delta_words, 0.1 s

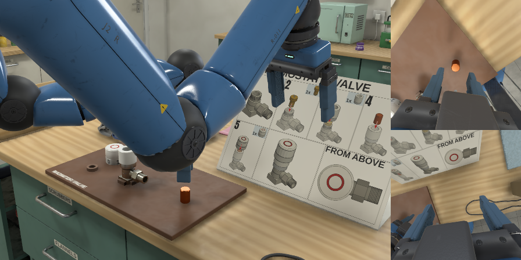R 194 235 744, 19 96 20, 69 2 -73, 94. L -18 413 837, 0 100 0, -7 0 -100, 48. Camera 503, 0 36 93, 100 -1 0

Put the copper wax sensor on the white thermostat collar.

R right 0 L down 2 tipaway 0
